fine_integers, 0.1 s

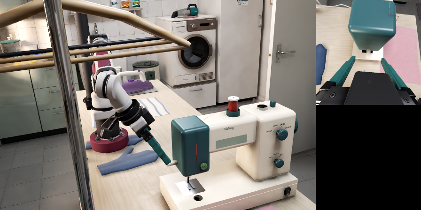R 83 -510 1108, 50 0 -87, 0 -100 0, 80. Camera -126 -1206 1527, 27 89 -36, 95 -31 -6
8321,-50996,110820,30321,3,8108,8000

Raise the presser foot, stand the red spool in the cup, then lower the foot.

6460,-51000,113980,30365,31,8093,8000
